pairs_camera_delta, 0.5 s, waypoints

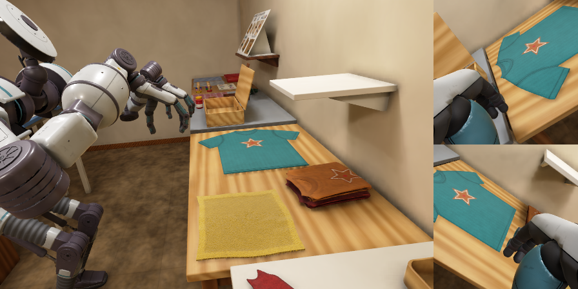R -175 -60 905, 7 92 40, 99 -9 5, 83, tips 22 6 153, 30 109 155, 6 109 154. L -189 -156 1322, 7 92 40, -99 10 -5, 83, tips 22 -6 153, 30 -109 155, 6 -109 154. Base. Camera 493, -7 -91 -40

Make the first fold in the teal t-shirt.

R: position x=+58 y=+18 z=+12 rotation rx=+0.1 ry=+0.2 rz=-0.3 grip=-33 thumb thumb_x=+0 thumb_y=+17 thumb_z=+0 index index_x=+0 index_y=-15 index_z=+0 middle middle_x=+0 middle_y=-15 middle_z=+0 | L: position x=+49 y=+4 z=-6 rotation rx=+0.0 ry=+0.1 rz=-0.2 grip=-33 thumb thumb_x=+0 thumb_y=-17 thumb_z=+0 index index_x=+0 index_y=+15 index_z=+0 middle middle_x=+0 middle_y=+15 middle_z=+0 | base forward=+0 left=+0 turn_left=+0.0
